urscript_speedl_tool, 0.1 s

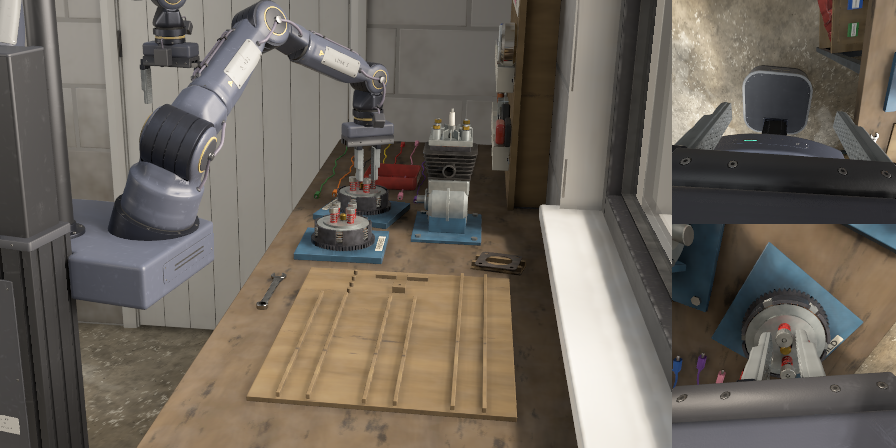R 72 565 2078, 0 100 0, -94 0 -33, 25. L -347 377 1996, 0 100 0, 94 0 -33, 110. Base. Camera 668, 0 31 95, 100 0 0

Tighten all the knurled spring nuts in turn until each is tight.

speedl(in_tool([-0.003, -0.002, 0.024, 0.00, 0.00, 0.00]), a=5) # right
rq_move(197) # right
speedl(in_tool([0.000, 0.000, 0.000, 0.00, 0.00, 0.00]), a=5) # left
rq_move(0) # left
set_base([0.000, 0.000, 0.00])
